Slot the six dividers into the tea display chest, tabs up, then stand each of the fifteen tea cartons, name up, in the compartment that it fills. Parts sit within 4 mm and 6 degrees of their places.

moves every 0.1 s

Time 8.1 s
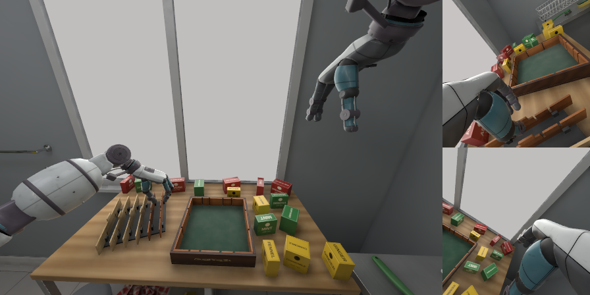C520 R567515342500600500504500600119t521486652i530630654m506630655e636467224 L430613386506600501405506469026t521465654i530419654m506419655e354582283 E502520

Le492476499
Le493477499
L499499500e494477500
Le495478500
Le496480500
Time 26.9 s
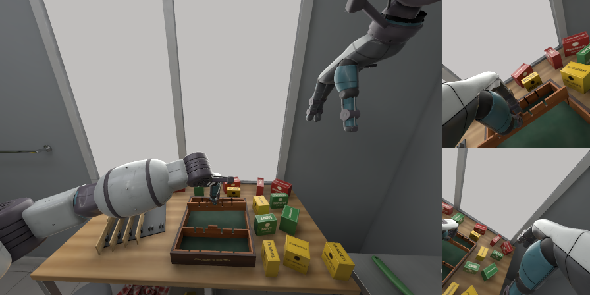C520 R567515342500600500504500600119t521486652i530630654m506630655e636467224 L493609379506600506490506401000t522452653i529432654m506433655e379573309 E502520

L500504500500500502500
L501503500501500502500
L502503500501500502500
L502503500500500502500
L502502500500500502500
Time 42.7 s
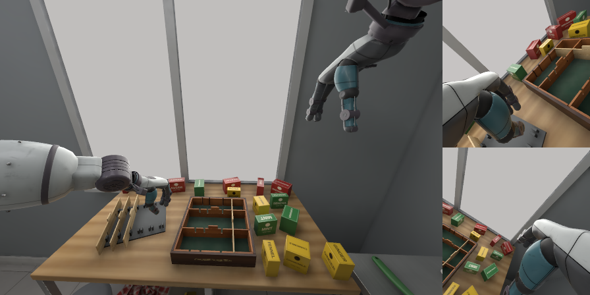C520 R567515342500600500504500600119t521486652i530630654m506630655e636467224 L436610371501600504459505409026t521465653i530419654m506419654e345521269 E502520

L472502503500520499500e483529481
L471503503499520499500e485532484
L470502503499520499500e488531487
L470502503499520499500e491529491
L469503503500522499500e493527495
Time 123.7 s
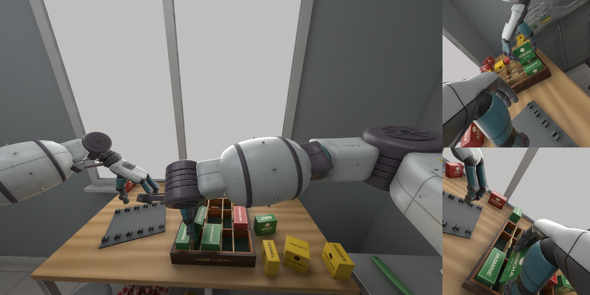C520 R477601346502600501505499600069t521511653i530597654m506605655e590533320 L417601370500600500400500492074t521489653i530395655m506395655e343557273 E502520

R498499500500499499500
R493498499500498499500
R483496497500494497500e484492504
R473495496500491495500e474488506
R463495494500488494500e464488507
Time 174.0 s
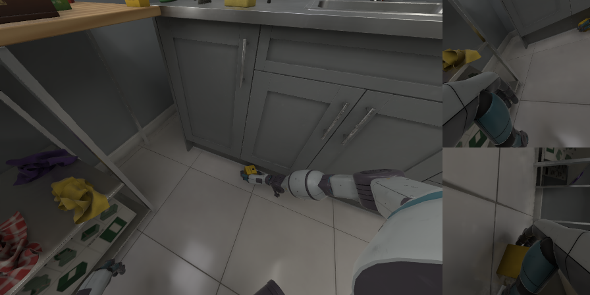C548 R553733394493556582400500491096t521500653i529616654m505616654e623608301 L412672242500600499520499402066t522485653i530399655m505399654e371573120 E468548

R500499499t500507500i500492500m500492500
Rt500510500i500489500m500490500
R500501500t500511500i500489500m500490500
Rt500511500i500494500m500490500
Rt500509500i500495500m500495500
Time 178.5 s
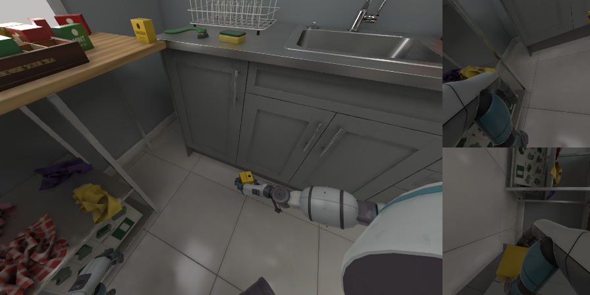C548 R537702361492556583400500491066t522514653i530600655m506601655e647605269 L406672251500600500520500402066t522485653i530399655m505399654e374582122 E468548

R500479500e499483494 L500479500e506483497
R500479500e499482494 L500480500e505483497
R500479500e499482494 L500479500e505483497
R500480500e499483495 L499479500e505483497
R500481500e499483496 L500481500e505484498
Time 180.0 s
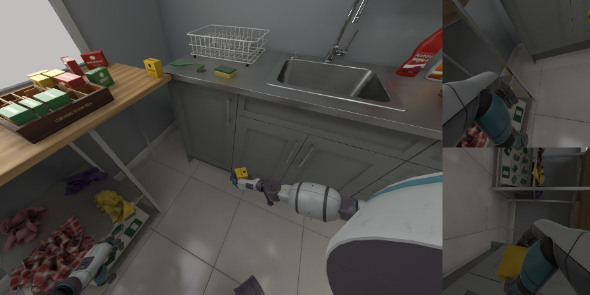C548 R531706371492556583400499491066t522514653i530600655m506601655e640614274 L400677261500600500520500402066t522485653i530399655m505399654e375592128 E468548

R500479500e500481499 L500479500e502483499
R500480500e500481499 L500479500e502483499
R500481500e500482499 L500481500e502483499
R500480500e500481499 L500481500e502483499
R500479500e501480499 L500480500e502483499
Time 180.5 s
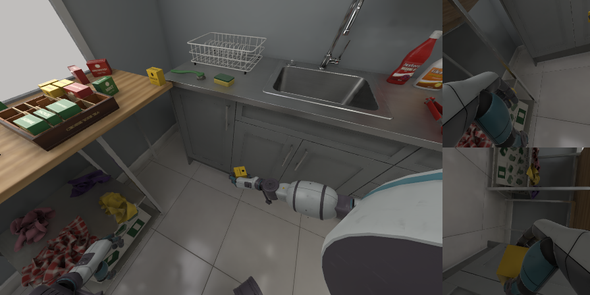C548 R529707373492556583400499491066t522514653i530600655m506601655e638615275 L399678263500600500520500402066t522485653i530399655m505399654e374594130 E468548

R500479500e501480500 L500479500e502482499
R500478500e501480500 L500478500e502482499
R500479500e501480499 L500479500e502482499
R500480500e500481499 L500479500e502482499
R500479500e501480499 L500479500e502482499
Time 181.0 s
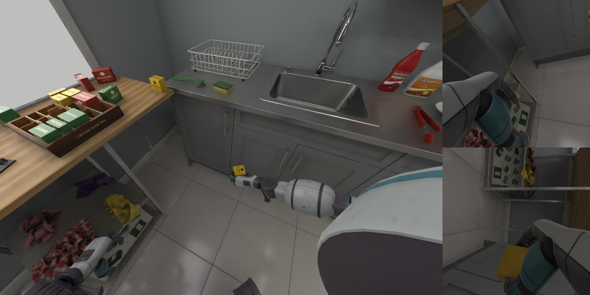C548 R528707375492556583400499491066t522514653i530600655m506601655e637616277 L397678266499600500520500402066t522485653i530399655m505399654e374596131 E468548

R500478500e501480499 L500478500e502482499
R500479500e500480499 L500479500e503483499
R500480499e500481498 L500479500e504483499
R500481499e499482497 L500481500e504483499
R500483499e498484495 L500483499e505484499
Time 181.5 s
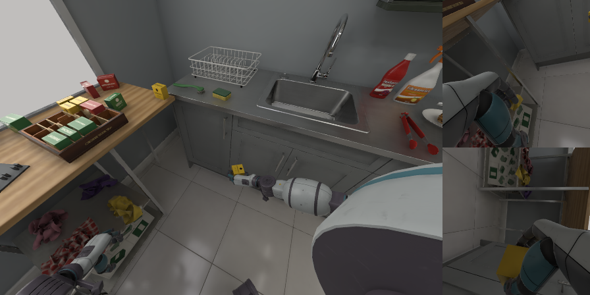C548 R526708378492556583400499491066t522514653i530600655m506601655e636616278 L396678268500600500520500402066t522485653i530399655m505399654e374598133 E468548

R501486500e497487494 L500486499e505486499
R501490499e498490495 L500490499e505491499
R501494499e499494497 L501494499499500500500e504496499
R500497499499501500500e500497498 L501497499e503500500
R500499499e500499500
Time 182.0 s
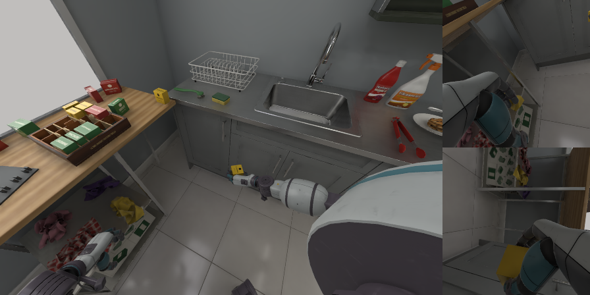C548 R525711379493556582400499491066t522514653i530600655m506601655e633621278 L394681270500600500520500402066t522485653i530399655m505399654e375602135 E468548

R500499500500500500500 L500500500
hold
hold
hold
R499497500 L500497501
R499494499 L500494501
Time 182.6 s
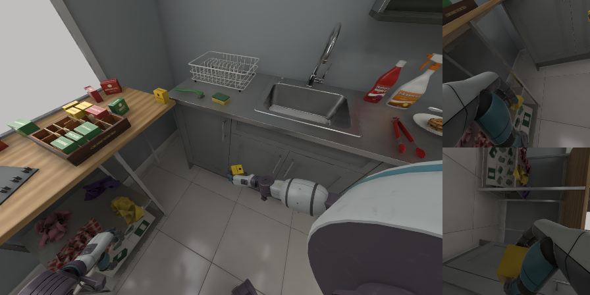C548 R525711379493556582400499491066t522514653i530600655m506601655e633621278 L395681270500600499520500402066t522485653i530399655m505399654e375602135 E468548

R496486498499499500500 L499485503500501500500
R494477496499498499500 L499475506500502500500
R491466495498497499500 L499464510500503500500
R488460492497496499500 L499457511500504499500
R487454492497495499500 L498451512500505499500
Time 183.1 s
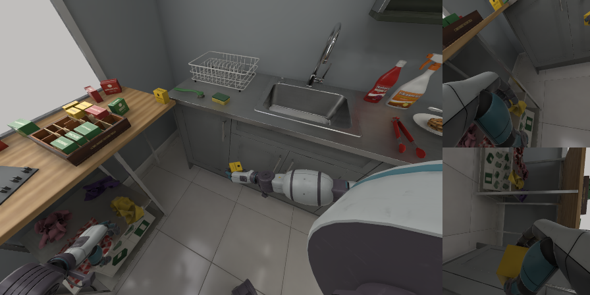C548 R522700377491558581401500489066t522514653i530600655m506601655e640605292 L394669273499600500517500401066t522485653i530399655m505399654e370596137 E468548

R486452491497495499500 L498450512500505500500
R486451492496496500500 L499451512500505500500
R486451493496496500500 L499453512500504499500
R486452494497495499500 L498454512500504499500
R485452495497495499500 L498455511500505500500
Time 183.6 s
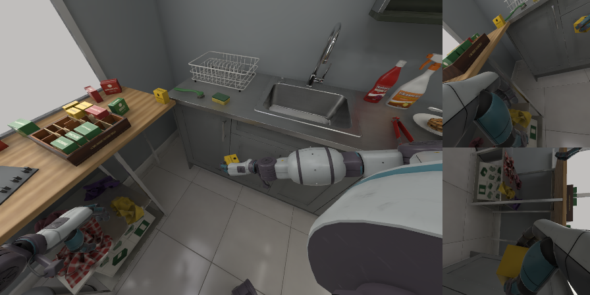C548 R514672372485563576402501480066t522514653i530600655m506601655e643581309 L393641280500600500508500400066t522485653i530399655m505399654e362588144 E468548

R484452495496495499500 L498456511500505500500
R483452495496495499500 L498458511500505499500
R483452496497496499500 L497460511500505499500
R483452497497496499500 L497461511500505500500
R484453497497495500500 L498462511500504500500
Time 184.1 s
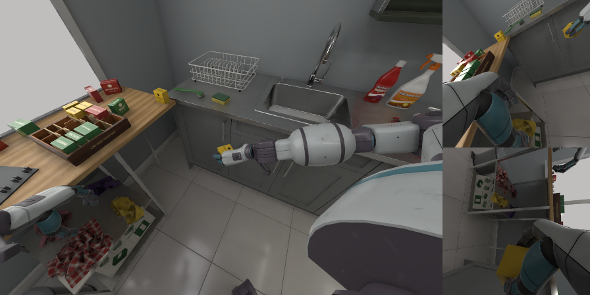C548 R506648369481568571404502473066t522514653i530600655m506601655e643564318 L392619286499600500498500400066t522485653i530399655m505399654e357584152 E468548

R483453498496495500500 L498463511500504499500
R483453498496496499500 L497465510499505499500
R482453499497496499500 L497466510500505500500
R482455499497495499500 L497468510500505500500
R481454500497495499500 L497469509500504500500
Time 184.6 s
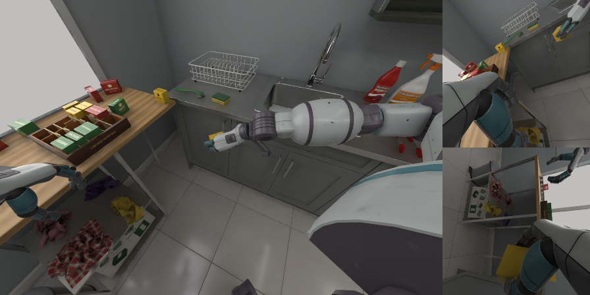C548 R497623368477572566406502465066t522514653i530600655m506601655e641557322 L391601291500600500489500401066t522485653i530399655m505399654e354583163 E468548

R481454500497496500500 L497471509500504500500
R481455500497496500500 L497472509500505500500
R482455502497496499500e485497515 L497473509500505499500
R481456502496496499500 L497475509500505500500
R480456503497496499500 L496477508500504500500
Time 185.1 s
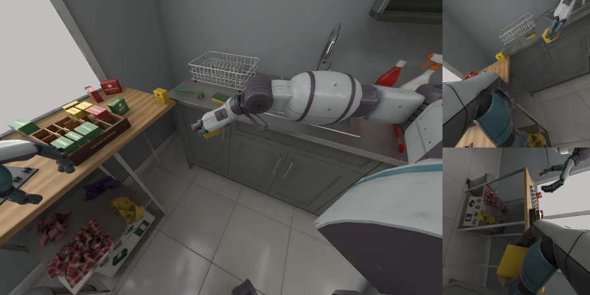C548 R487599368473576559410501457066t522514653i530600655m506601655e634556329 L389586296500600500481500402066t522485653i530399655m505399654e351582174 E468548

R480456503497496499500 L497478508500504500500
R480455504497496499500 L497478508500505500500
R480457503497496499500 L496480507500505500500
R480459504497496499500 L496482507500505500500
R481461504497497499500e473496520 L496485507500504500500
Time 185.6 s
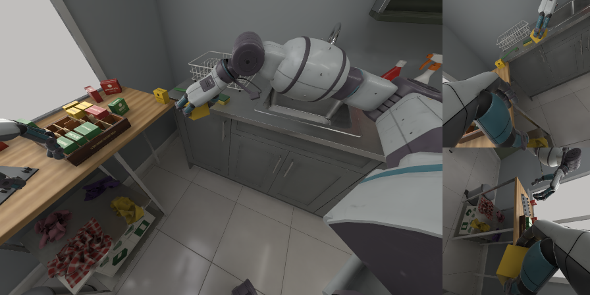C548 R476577369471580553413501450066t522514653i530599655m506601655e621557340 L387575300500600500472500404066t522485653i530399655m505399654e350579184 E468548

R485467504498497500500 L497488505500503500500
R489476503499498500500 L498491503500502500500
R493486502499499500500t500524497m501491498 L500495502500502500500
R496492501 L500497501
hold
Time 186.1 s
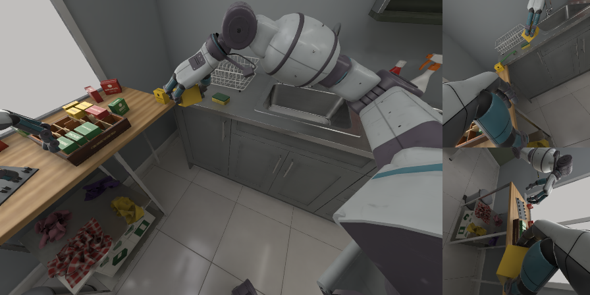C548 R470566370469581549415500447066t521514653i530599655m506601655e613556346 L386571302500600500468500405066t522485653i530399655m505399654e349578188 E468548

hold
hold
E508496
E532485
E564469
E593456
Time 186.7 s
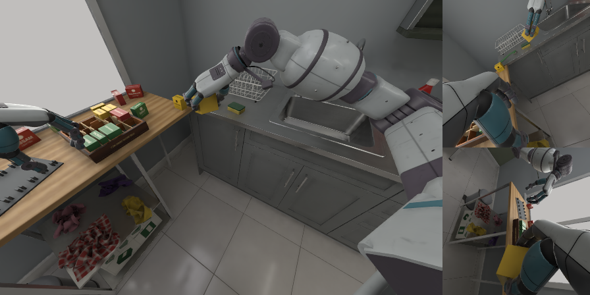C544 R493567372477581554408500461066t521514653i530599655m506601655e629557326 L399573317500600500454500411066t522485653i530399655m505399654e345580210 E477544

E607449
E601452
E575465
hold
hold
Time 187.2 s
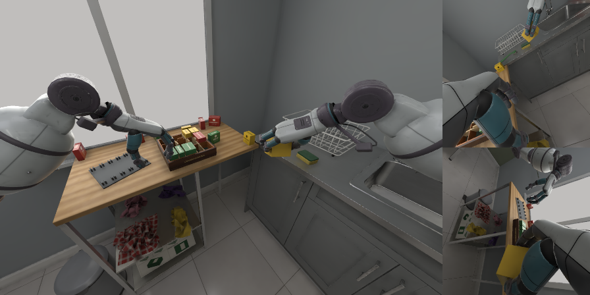C533 R553572361501581558400500503066t521514653i530599655m506601655e658562262 L445577349500600500421500438066t522485653i530399655m505399654e351584274 E501532

hold
hold
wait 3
B501500501
B504497504
L500500501 B510492509
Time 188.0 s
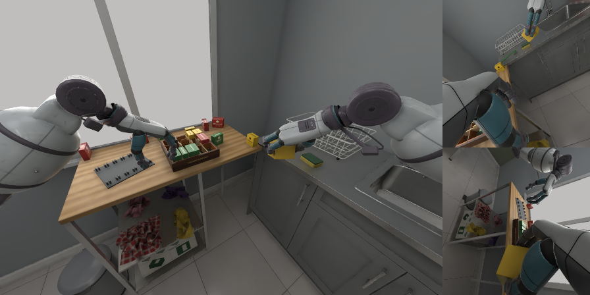C532 R554572360502581558400500504066t521514653i530599655m506601655e659562261 L446577350500600500421500439066t522485653i530399655m505399654e352585276 E502532

B516487514
B522483519
L502501502499500500500 B527480524
B531476528
Rt502524497 B535473531
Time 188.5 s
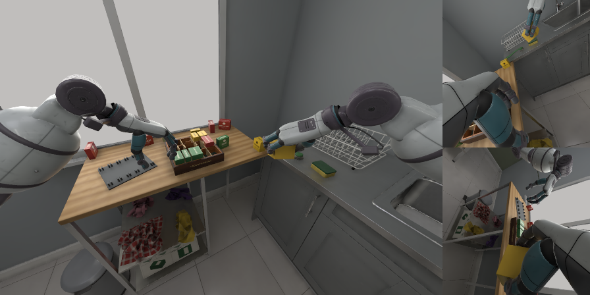C532 R554572360502581558400500504066t521514653i530599655m506601655e659562260 L446577350500600500421500439066t522485653i530399655m505399654e352584276 E502532

B539471535
B543469538
B546466540
B548464542
B549464543
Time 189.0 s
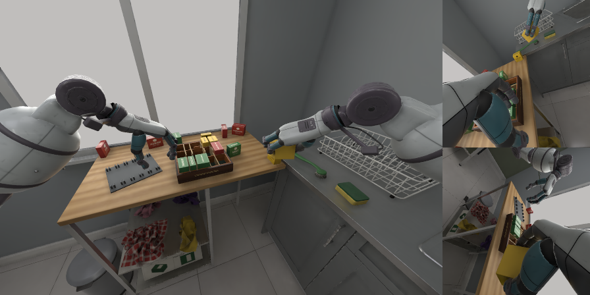C532 R554572360502581558400500504066t522514653i530599655m506601655e659562260 L446577350500600500421500439066t522485653i530399655m505399654e352584276 E502532

B550464544
B550463544
L499501501 B550463544
B549464543
B547466541
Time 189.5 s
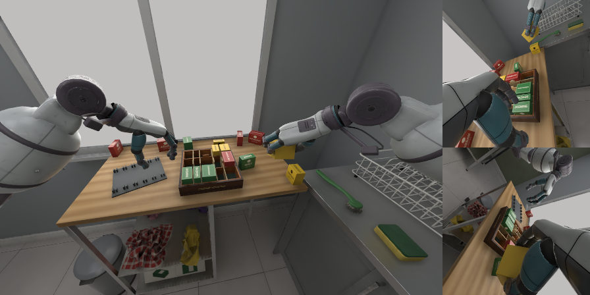C532 R554572360502581558400500504066t522514653i530599655m506601655e660562265 L446577350500600500421500439066t522485653i530399655m505399654e353585276 E502532

B544468539
B541470536
B538472533
B534475530
B529478526
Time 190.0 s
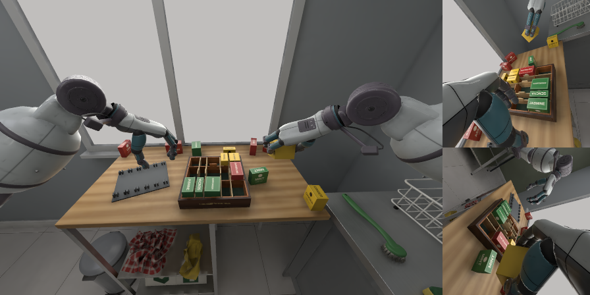C532 R554572360502581558400500504066t522514653i530599655m506601655e658562260 L446578350500600499421500439066t522485653i530399655m505399654e352584276 E502532

B524481522
B519485517
B513489512
B508494507
hold
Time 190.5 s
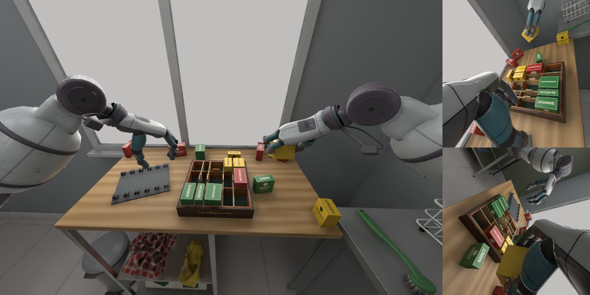C532 R554572360502581558400500504066t522514653i530599655m506601655e658562260 L446578350500600499421500439066t522485653i530399655m505399654e352584276 E502532

hold
hold
hold
hold
hold
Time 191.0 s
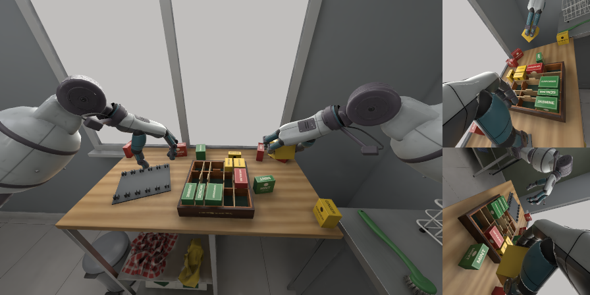C532 R554572360502581558400500504066t522514653i530599655m506601655e659562260 L446577350500600500421500439066t522485653i530399655m505399654e352585276 E502532

hold
hold
R501500500
R503501501501499500500
R507503504502498500500
